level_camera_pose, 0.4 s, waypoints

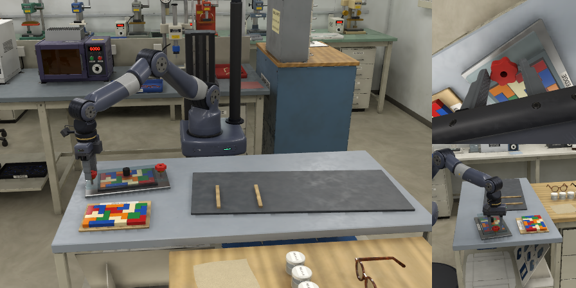R -425 661 1355, 0 100 0, 9 0 100, 45. Base. Camera 716, 0 38 92, 100 0 0
R394665589500600500509500600045 B500500500

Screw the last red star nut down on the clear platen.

R394665589501600500450501587027 B500500499
